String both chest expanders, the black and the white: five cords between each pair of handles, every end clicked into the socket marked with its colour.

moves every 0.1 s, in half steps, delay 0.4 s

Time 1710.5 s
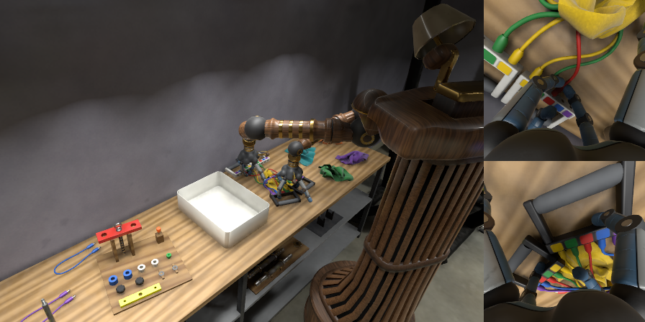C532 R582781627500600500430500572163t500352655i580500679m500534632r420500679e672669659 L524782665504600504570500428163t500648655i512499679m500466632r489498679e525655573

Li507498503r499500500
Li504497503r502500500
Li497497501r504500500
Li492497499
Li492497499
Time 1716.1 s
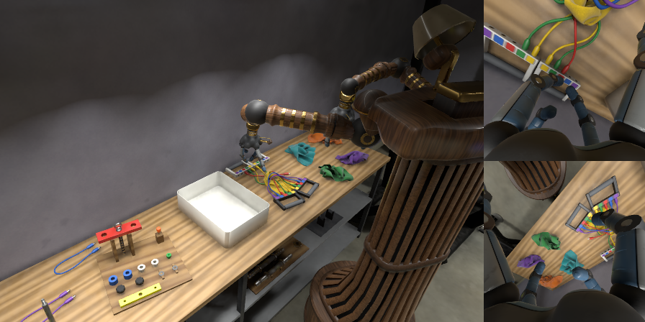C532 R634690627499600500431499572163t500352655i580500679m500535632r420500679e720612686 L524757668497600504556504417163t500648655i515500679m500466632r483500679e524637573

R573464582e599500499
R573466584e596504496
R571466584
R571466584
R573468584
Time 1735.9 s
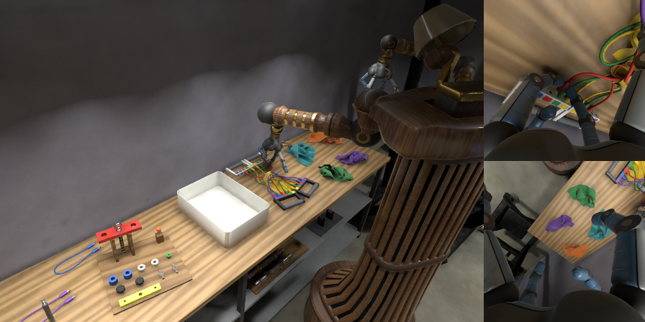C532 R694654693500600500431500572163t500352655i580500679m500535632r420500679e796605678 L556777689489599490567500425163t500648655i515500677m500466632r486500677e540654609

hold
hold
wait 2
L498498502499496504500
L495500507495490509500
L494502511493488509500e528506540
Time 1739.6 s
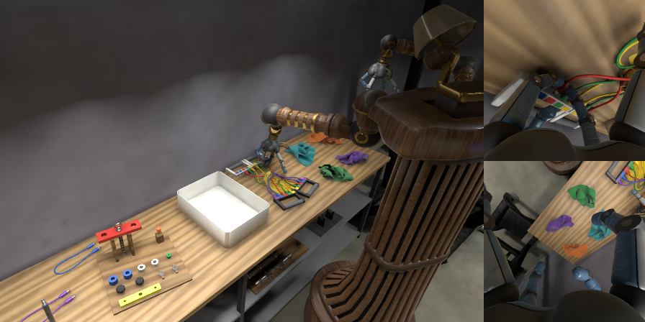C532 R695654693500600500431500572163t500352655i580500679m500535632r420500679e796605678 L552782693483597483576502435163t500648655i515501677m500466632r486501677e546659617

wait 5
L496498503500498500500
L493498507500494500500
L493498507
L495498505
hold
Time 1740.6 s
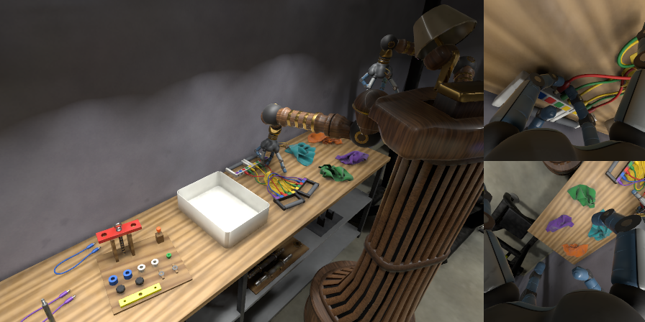C532 R695654693500600500431500572163t500352655i580500679m500535632r420500679e796605678 L552782694483597483576502435163t500648655i515501677m500466632r486501677e546659617

hold
L494498503
hold
hold
hold
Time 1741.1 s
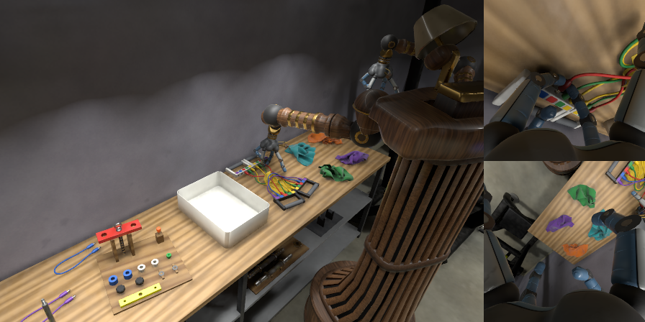C532 R695654693499600500431500572163t500352655i580500679m500535632r420500679e796605678 L551782695484597482578502437163t500648655i515505677m500466632r486505677e547660618

hold
L494498503502502502500
L492498503
L491498505
hold
L496498503
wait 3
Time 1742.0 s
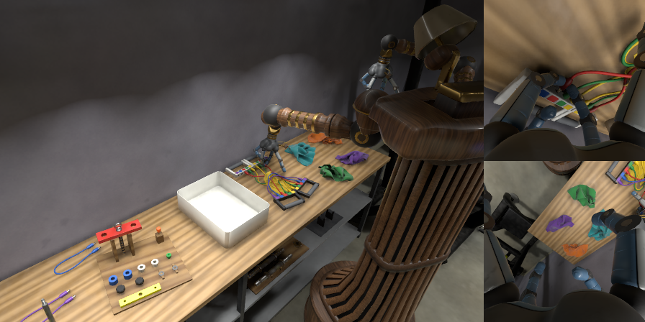C532 R695654693499600500431500572163t500352655i580500679m500535632r420500679e796605678 L550782695483597483577502436163t500648655i514503676m500466632r487504676e547660618

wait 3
L505498495
L511496490500502500500e502496502
L514496488501508496500e498494498
L518496487503516493500
L517498489505524491500
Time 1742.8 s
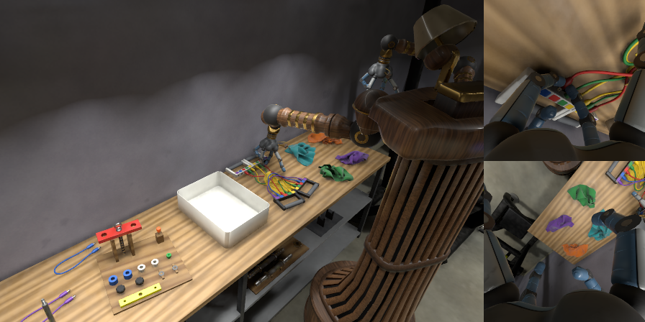C532 R695654693500600500431500572163t500352655i580500679m500535632r420500679e796605678 L550782696483597483577502436163t500648655i513503676m500466632r487503676e547660619

L513498494506530489500
L511498494506532487500
L511498494506532487500
L512498496506532489500e487504478
L511498494506532489500e489502483
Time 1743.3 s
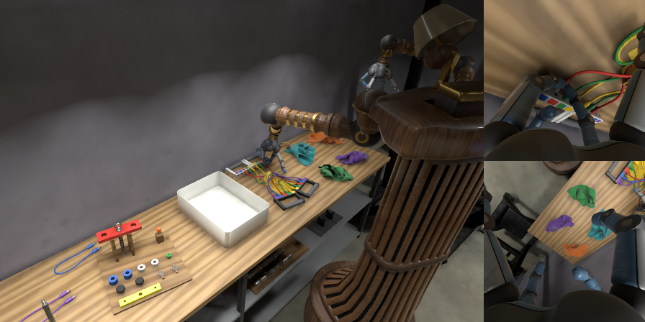C532 R695654693500600500431500572163t500352655i580500679m500535632r420500679e796605678 L554781694486598488567501426163t500648655i510500674m500466632r490500675e544657615

L512496496506532487500
L510498497506528489500
L506502497505520491500
L504504497503510495500
L504504497502504498500
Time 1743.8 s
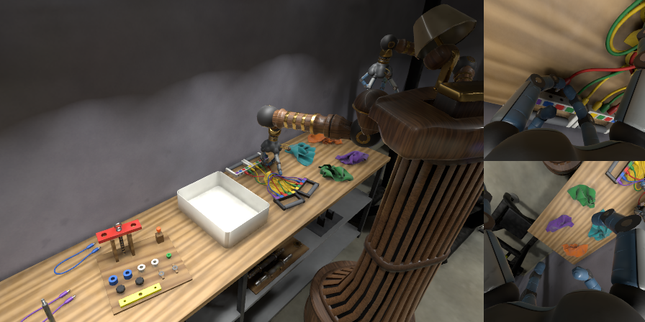C532 R694654693500600500431500572163t500352655i580500679m500535632r420500679e796605678 L557781693494600497540499408163t500648655i510500674m500466632r490500675e539657608

hold
hold
hold
hold
hold
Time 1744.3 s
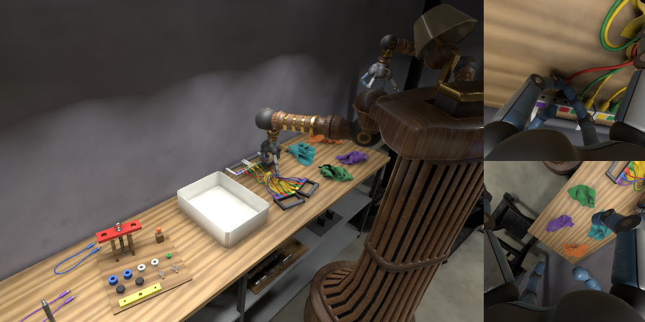C532 R695654693500600500431500572163t500352655i580500679m500535632r420500679e796605678 L558781693500600501528501404163t500648655i510500674m500466632r490500675e537659604

hold
Li508500501r492500501
hold
Li508500500r492500500
Li508500500r492500500
Li507500501r491500501
Li504500503r495500503
Li498500502r501500502
Lr505500501
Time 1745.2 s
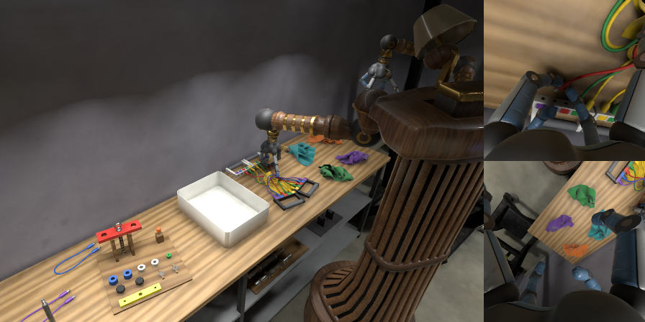C532 R694654693500600500431500572163t500352655i580500679m500535632r420500679e796605678 L558782693500600500528500404163t500648655i517500674m500466632r483500675e537659604

Li497500502r504500501
Li500500502r501500502
hold
hold
L502498498500508500500
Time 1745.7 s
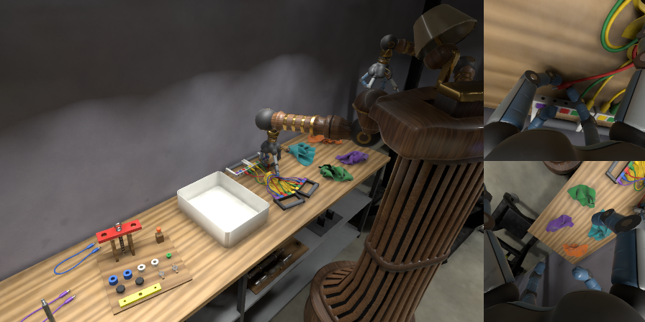C532 R694654693500600500431500572163t500352655i580500679m500535632r420500679e796605678 L558781693500600500528500404163t500648655i519500677m500466632r480500677e537659604

L500496498500516500500
L500496498500524500500
L499496496500530500500e503498508
L499498496500532502500
L499498496500532502500
L501498496500532500500
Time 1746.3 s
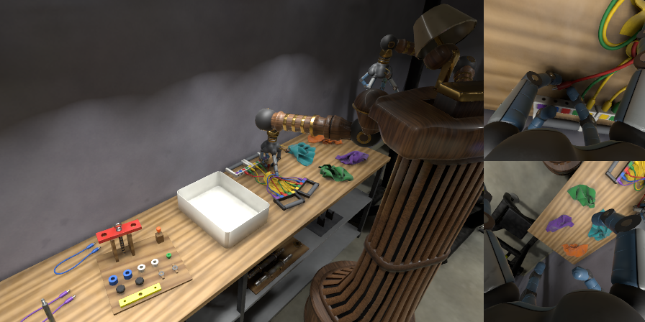C532 R694654693500600500431500572163t500352655i580500679m500535632r420500679e796605678 L558781693500600500522500402163t500648655i520500678m500466632r480500679e537659603

L499498496500528500500
L500502498500518500500
L500506498
L502504498500502500500
hold
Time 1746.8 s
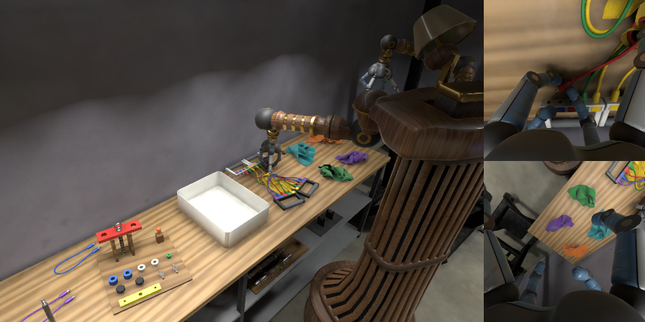C532 R694654693500600500431500572163t500352655i580500679m500535632r420500679e796605678 L558781693500600501492501400163t500648655i520500678m500466632r480500679e537659603

Li500500501r500500501
Li500501502
hold
hold
hold
hold
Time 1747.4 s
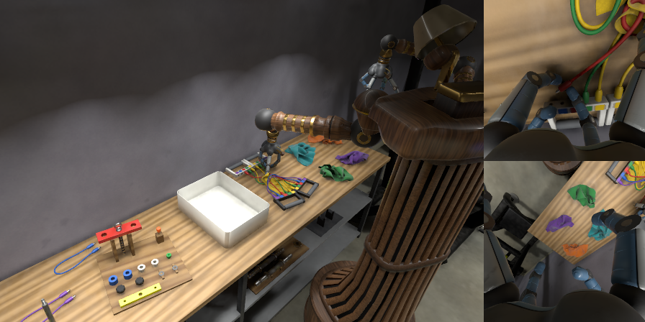C532 R694654693500600500431500572163t500352655i580500679m500535632r420500679e796605678 L558782692500600501484501401163t500648655i520500678m500466632r480500679e537659603

hold
L497498496500504500500
L495496493500508500500e503496508
L497500492500508500500i502500499r500500499e503496506
L499502494e505508507
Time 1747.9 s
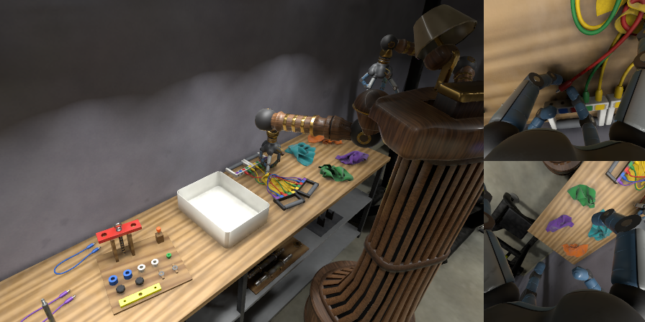C532 R695654693500600500431500572163t500352655i580500679m500535632r420500679e796605678 L558782692500600501484501401163t500648655i519500679m500466632r480500679e537659603

L501502496500502500500
hold
Lr499500501
hold
Li501501502r499500502
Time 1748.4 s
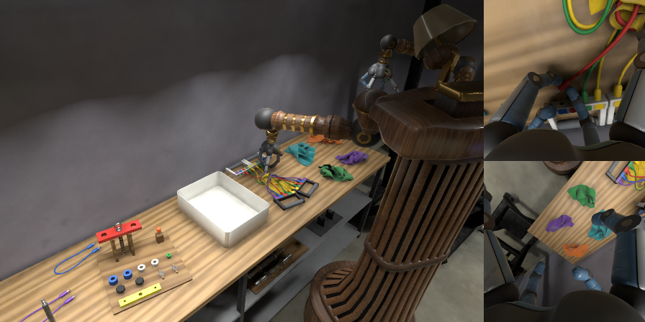C532 R694654693500600500431500572163t500352655i580500679m500535632r420500679e796605678 L557782692500600500479500402163t500648655i519500679m500466632r481500679e537658603

Lr498500502
Lr497500502
hold
Lr496500501
Li502501500
Li491500498r508500499
Li485500493r514500493
hold
Lr509500495
Li491500495
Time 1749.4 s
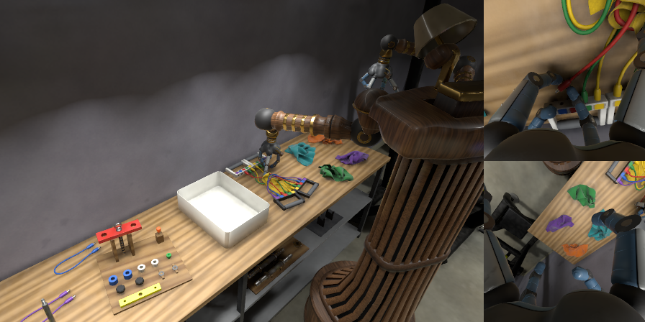C532 R695654693500600500431500572163t500352655i580500679m500535632r420500679e796605678 L557782692500600500478500402163t500648655i519500679m500466632r480500679e537659603

hold
Li492500495
hold
Lr508500496
hold
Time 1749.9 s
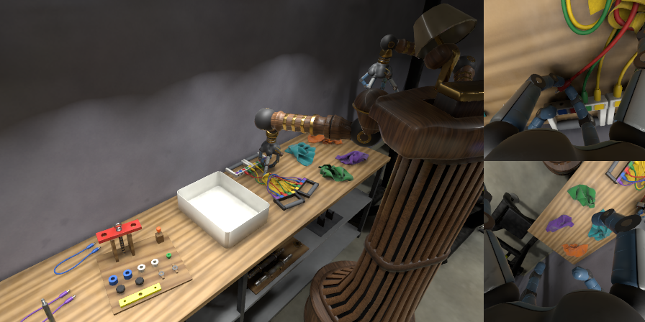C532 R694654693500600500431500572163t500352655i580500679m500535632r420500679e796605678 L557782691500600500478500402163t500648655i513500677m500466632r485500678e537659603

hold
L502490500
L502482500
L502478498
L501480496
L500488498
hold
L502498500
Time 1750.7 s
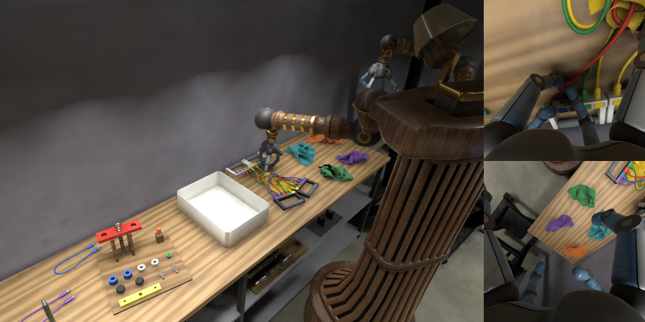C532 R694654693500600500431500572163t500352655i580500679m500535632r420500679e796605678 L557780692500600500478500402163t500648655i513500677m500466632r485500678e536658602

hold
hold
hold
hold
hold
L502486498
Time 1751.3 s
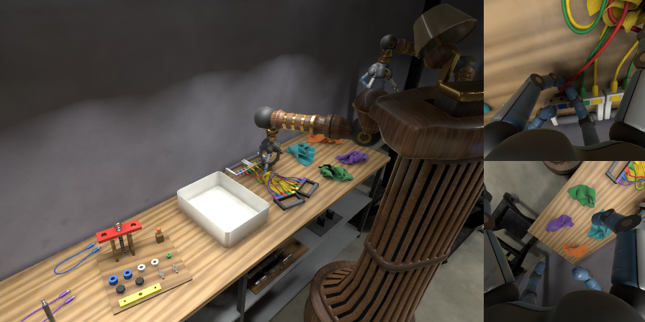C532 R694654693500600500431500572163t500352655i580500679m500535632r420500679e796605678 L557778692500600500478500402163t500648655i513500677m500466632r485500678e536656602

L500474500500500502500
L487474510502500512500
L473480520505500523500e515470534
L465488525506500529500
L464496528506498529500
L474504518505498521500
L487510508504500512500
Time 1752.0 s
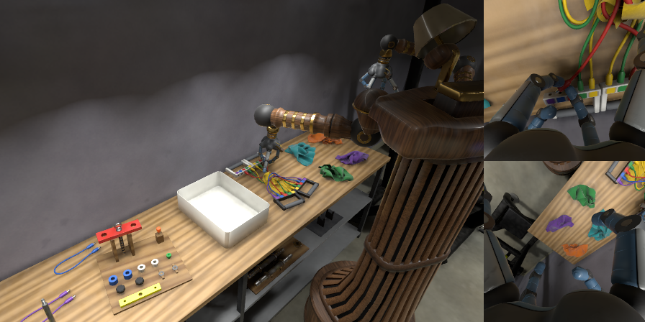C532 R694654693500600500431500572163t500352655i580500679m500535632r420500679e796605678 L554774693494600502478500402163t500648655i513500677m500466632r485500678e536653602

hold
L500500498500500502500
hold
L502498498
hold
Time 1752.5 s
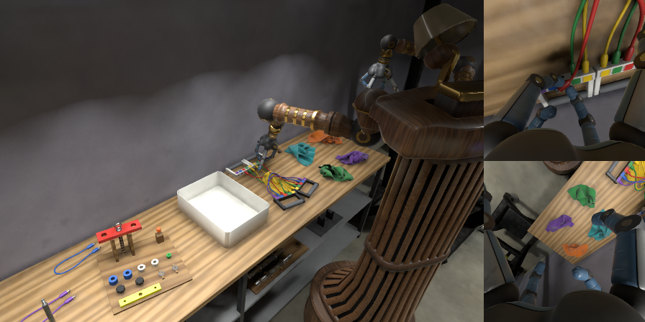C532 R694654693500600500431500572163t500352655i580500679m500535632r420500679e796605678 L546775699476597506479501402163t500648655i513500677m500466632r485501678e539650609

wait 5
L502502500500504502500
L502504500499506504500
L504504497499504504500
L504504497501500504500
L502504500503500504500
